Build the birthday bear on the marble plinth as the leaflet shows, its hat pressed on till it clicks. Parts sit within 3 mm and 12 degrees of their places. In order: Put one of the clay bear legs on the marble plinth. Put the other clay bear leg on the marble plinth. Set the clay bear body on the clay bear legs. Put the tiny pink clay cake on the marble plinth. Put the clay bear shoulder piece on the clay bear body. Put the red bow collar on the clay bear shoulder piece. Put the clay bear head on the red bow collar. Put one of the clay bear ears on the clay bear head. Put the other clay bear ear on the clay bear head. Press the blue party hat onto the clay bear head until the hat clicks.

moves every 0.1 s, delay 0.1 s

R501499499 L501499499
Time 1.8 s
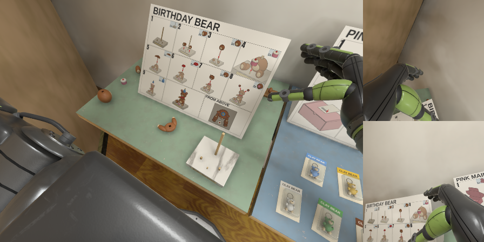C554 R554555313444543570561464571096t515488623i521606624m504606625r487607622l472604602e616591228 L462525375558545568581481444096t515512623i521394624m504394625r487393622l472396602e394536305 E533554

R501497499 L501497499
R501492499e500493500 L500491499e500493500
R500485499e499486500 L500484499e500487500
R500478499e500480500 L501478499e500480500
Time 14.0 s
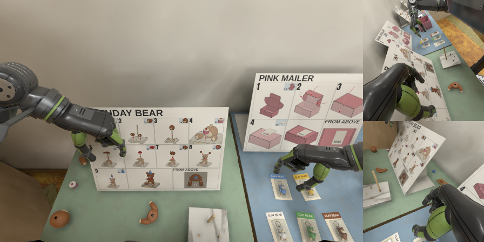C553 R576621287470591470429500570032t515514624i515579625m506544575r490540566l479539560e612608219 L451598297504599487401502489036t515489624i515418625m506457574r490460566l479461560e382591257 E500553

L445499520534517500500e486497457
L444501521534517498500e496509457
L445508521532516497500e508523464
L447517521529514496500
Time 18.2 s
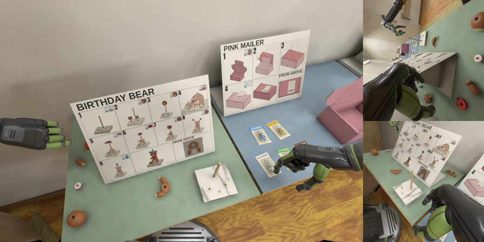C553 R575621288470591470429500570032t515514624i515579625m506544575r490540566l479539560e612608219 L408619317519582554404504529036t515489624i515418625m506457574r490460566l479461560e388605235 E500553

L487534509496507503500
L488543498495508504500
L494543484496508504500
L499537476497506503500
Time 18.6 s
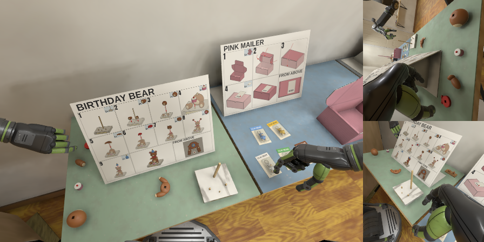C554 R576621287470591470429500570032t515514624i515579625m506544575r490540566l479539560e612608219 L404634318521586546408502538036t515489624i515418625m506457574r490460566l479461560e387605238 E500553

L501527477498504502500
L502517483498503502500
L502511489
L501507493
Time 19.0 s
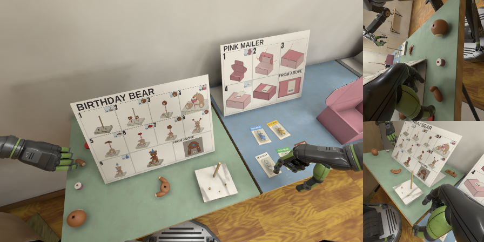C553 R576621288470591470429500570032t515514624i515579625m506544575r490540566l479539560e612608219 L404646309521588542410500544036t515489624i515418625m506457574r490460566l479461560e389607231 E500553

hold
L501500499
hold
hold
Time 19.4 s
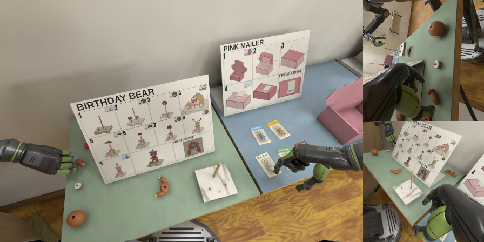C553 R576621288470591470429500570032t515514624i515579625m506544575r490540566l479539560e612608219 L404647308521588542410500544036t515489624i515418625m506457574r490460566l479461560e389607230 E500553

L502507504500499500500
L504514508500498500500
L505516509500498500500
L504516508t500498500i500501501
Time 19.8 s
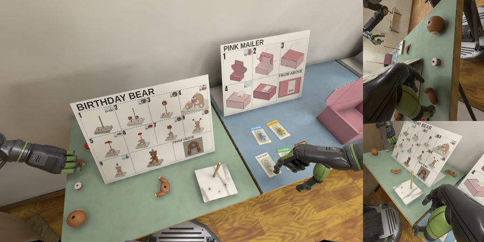C553 R576621288470591470429500570032t515514624i515579625m506544575r490540566l479539560e612608219 L405651310520588542409500542036t515489624i515418625m506457574r490460566l479461560e390608231 E500553

L503513506t500493499i500506500m500500499r500500499l500500499
L503510505t500499500i500501500m500499500r500499500l501500500
L502505503m500500501l500500501
Lt500502500m500500501r500500501l500500501
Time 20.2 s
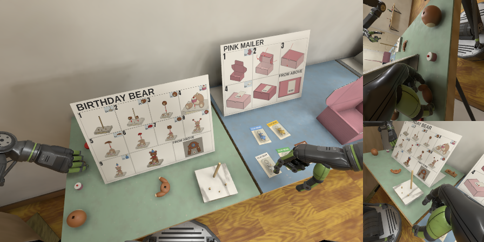C553 R576621288470591470429500570032t515514624i515579625m506544575r490540566l479539560e612608219 L407656313520588543409500542032t515485624i515421625m506456574r490460566l479461559e392610234 E500553

Lt500501500
Lt500495500i500506500
Li500510500
Li500505500
Lt501496500i500505500
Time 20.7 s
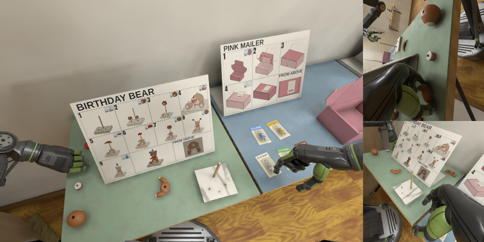C553 R576621288470591470429500570032t515514624i515579625m506544575r490540566l479539560e612608219 L407656313520588543409500542027t515483624i515426625m506457575r490460566l479461560e392610234 E500553

Lt500498500i500502500
Lt501493499i501508499m500500498r500500498l500500498
Lt501488498i501513497m500500497r500500497l501500497
Lt501486498i501514497m500500497
L500498500t501485497i501515497m500500497r500500497l501499497
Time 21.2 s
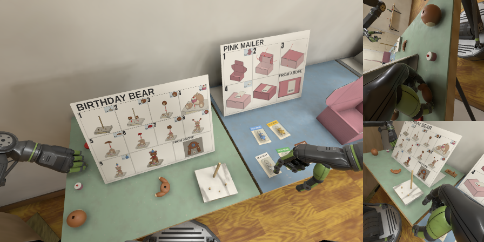C553 R576621288470591470429500570032t515514624i515579625m506544575r490540566l479539560e612608219 L407656313520588543409500542024t515481624i515428625m506456572r490460564l479461557e392610234 E500553

L500492500t501490499i501510499m500500497r500500497
L500484500t501494499i501506499m500500497r500500497l500500498
L500481500m500500497r500500497l500500498
L500482500t500493499m500500497l500500498
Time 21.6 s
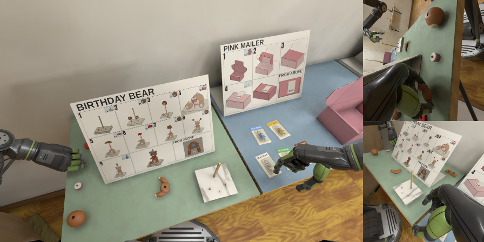C553 R576621288470591470429500570032t515514624i515579625m506544575r490540566l479539560e612608219 L407651313520588543409500542025t515482624i515428625m506456568r491460560l479460555e391609234 E500553

L500489500r499499498l500499498
hold
L500499500
Lm500499499r500498499
L501497498
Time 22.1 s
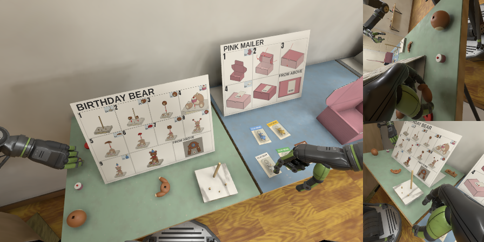C553 R576621288470591470429500570032t515514624i515579625m506544575r490540566l479539560e612608219 L407648313520588543409500542025t515482624i515428625m506456566r490459558l478459553e390608234 E500553

L508487493500501500500
L516475487500503500500
L522463481500504500500e489487484
L527456476500505500500t500492499e485482483
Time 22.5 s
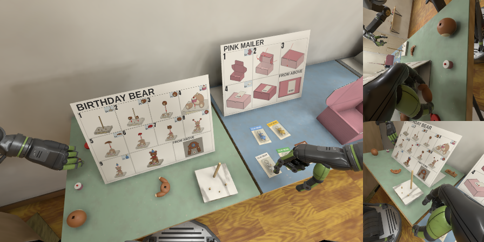C553 R576621287470591470429500570032t515514624i515579625m506544575r490540566l479539560e612608219 L411641309521588542410500544025t515482624i515428625m506455565r490458558l479459553e390607231 E500553

L532456474500508500500t500491499i501508499m500500499
L537460474500510500500t500489498i501510498r500500499l500499499e492490495
L542468476500513500500t501488498i501511498m500500498e487482502
L548475477499517499500t501487498i501513498r500499498e487483511
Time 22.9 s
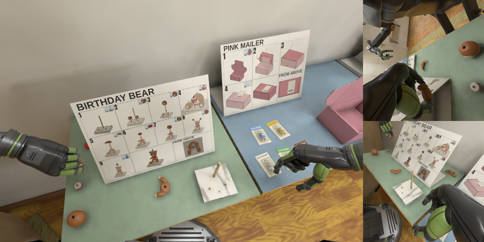C553 R576621288470591470429500570032t515514624i515579625m506544575r490540566l479539560e612608219 L426623298525588540416499554024t514481624i515428625m506455564r490458557l478459552e385601226 E500553

L552484478499521499500t501485497i502514497l500500499e494493523
L555493481500523499500e504506533
L557501486500523499500e514517541
L558506490500521499500e525525546
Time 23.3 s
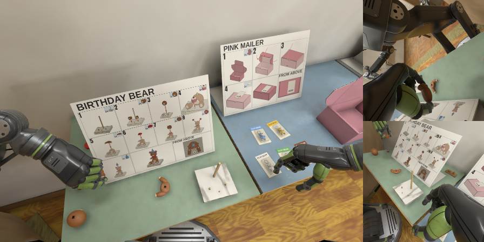C553 R576621288470591470429500570032t515514624i515579625m506544575r490540566l479539560e612608219 L452618289537588529440499580024t514481624i515429625m506455563r490457556l478458551e384600240 E500553

L559510493500519499500e528522547
L559514496500517499500e534521546
L557517499500515499500
L556518501500514499500
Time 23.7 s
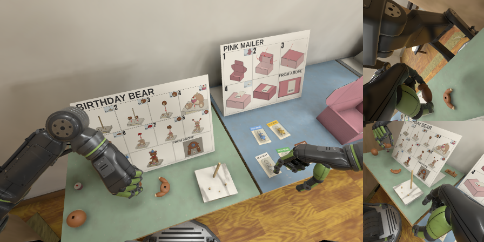C553 R575621287470591470429500570032t515514624i515579625m506544575r490540566l479539560e612608219 L477624286543588518462499592024t514481624i515428625m506455563r490457556l478458551e398610258 E500553

L557520502500513499500e543513535
L556521502500511499500e542508531
L555522503500511499500
L554521504500511499500
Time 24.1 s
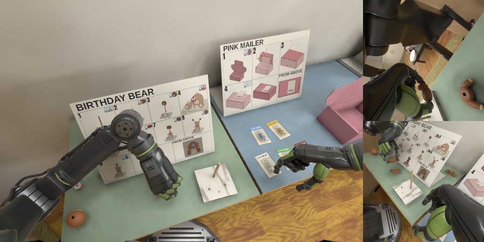C553 R575621287470591470429500570032t515514624i515579625m506544575r490540566l479539560e611608219 L501634287546588510480500598024t514481624i515428625m506455563r490457556l478458551e418616272 E500553

L553520503500510499500
L551520502501509499500e543497522
L538517502501507500500e531493518
L524514502501505500500
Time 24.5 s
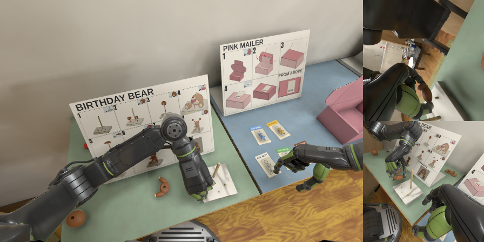C553 R575621287470590470429500570032t515514624i515579625m506544575r490540566l479539560e611608219 L522643288546589503494499600024t514481624i515428625m506455563r490457556l478458551e436615281 E500553

L512511501
L504509499500501499500
L500505499
hold
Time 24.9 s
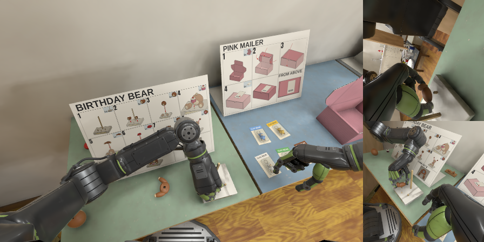C553 R575621287470591470429500570032t515514624i515579625m506544575r490540566l479539560e611608219 L526647288547588502496499600024t514481624i515428625m506455563r490457556l478458551e440615281 E500553

hold
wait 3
L498499499t502486498
hold
hold
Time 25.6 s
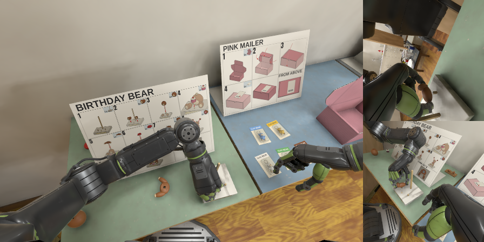C553 R575621287470590470429500570032t515514624i515579625m506544575r490540566l479539560e611608219 L526647288547588502496499600024t515481624i516429625m506455563r490457556l478458551e440616281 E500553

hold
L498499499500498500500t501492499i500507499
L497501499501496501500t501494499i500505499r500500501
L498502500m500500501l501500501
